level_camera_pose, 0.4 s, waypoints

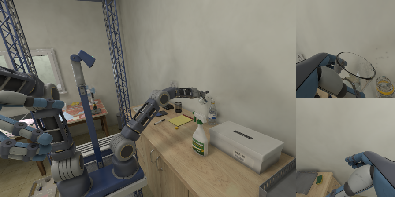R -165 85 204, 81 45 38, 30 23 -92, 81, tips 13 -10 103, 18 89 104, 3 90 105, -11 90 102. L 458 396 1139, 64 74 20, -16 39 -91, 69, tips 13 2 105, 17 -81 106, 3 -79 106, -11 -79 103. Camera 1540, -3 30 95, 100 9 0
R459521301581545538530523408081t500500500i500500500m500500500r500500500 L615599535564574520484539409069t500500500i500500500m500500500r500500500

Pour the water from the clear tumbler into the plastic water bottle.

L607601531568572512481533407054t501463498i500514501m500512499r500505500
